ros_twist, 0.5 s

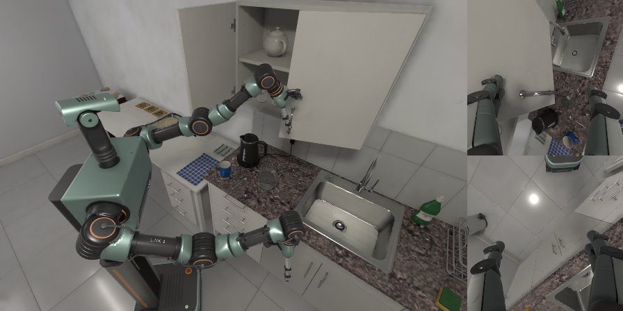R 657 -238 1162, 0 0 -100, 0 100 0, 126, tips 0 -75 146, 12 74 147, -12 74 147. L 778 202 1563, 65 19 -73, -40 -73 -55, 126, tips 0 75 145, 12 -74 147, -12 -74 146. Camera 430 -591 2010, 8 76 -65, 99 -11 0

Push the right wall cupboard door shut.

right_twist: {linear: {x: 0.000, y: 0.001, z: 0.000}, angular: {x: 0.00, y: 0.00, z: 0.00}}
right_gripper: {position: 0.126}
right_thumb: {thumb_x: 0.000, thumb_y: 0.000, thumb_z: 0.000}
right_index: {index_x: 0.000, index_y: 0.000, index_z: 0.000}
right_middle: {middle_x: 0.000, middle_y: 0.000, middle_z: 0.000}
left_twist: {linear: {x: 0.072, y: 0.188, z: -0.002}, angular: {x: 0.26, y: -0.19, z: -0.15}}
left_gripper: {position: 0.126}
left_thumb: {thumb_x: 0.000, thumb_y: 0.000, thumb_z: 0.000}
left_index: {index_x: 0.000, index_y: 0.000, index_z: 0.000}
left_middle: {middle_x: 0.000, middle_y: 0.002, middle_z: 0.001}
